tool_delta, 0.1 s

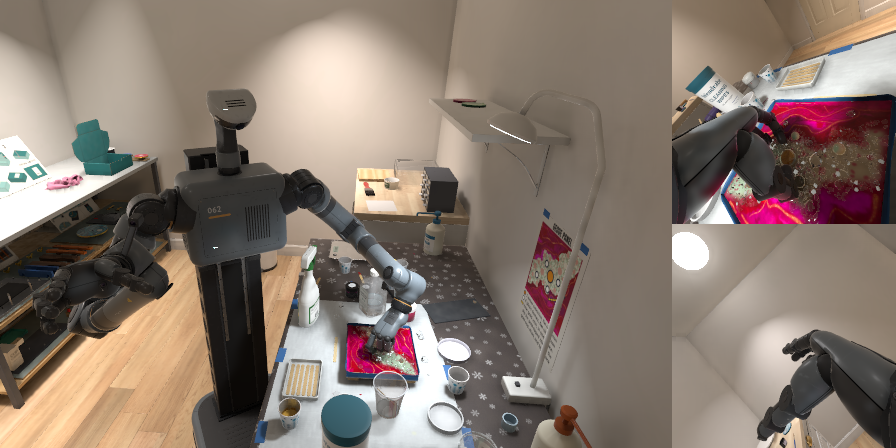R -326 330 462, 73 -7 -68, -67 -26 -69, 96, tips 17 -13 122, 29 106 123, 6 107 125, -18 107 121. L 157 842 920, -1 100 -3, 66 3 75, 19, tips 17 -21 108, 26 -69 110, 6 -45 64, -13 -42 57. Base. Camera 881, 1 42 91, 100 -2 0

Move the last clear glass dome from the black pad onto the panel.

R500500500 L500500499500500500499t500500501i500500500m500500500r500501500 B500500500
